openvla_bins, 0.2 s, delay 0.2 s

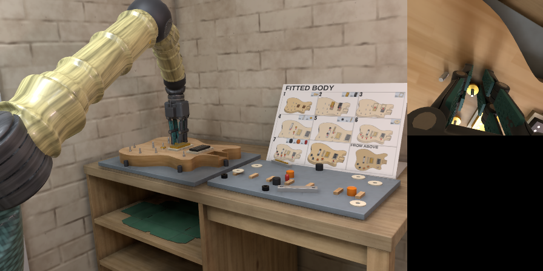R -94 14 1497, 6 98 20, 86 5 -51, 20. Camera 1257, -6 -98 -20

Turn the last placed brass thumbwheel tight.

128 128 128 128 130 128 35
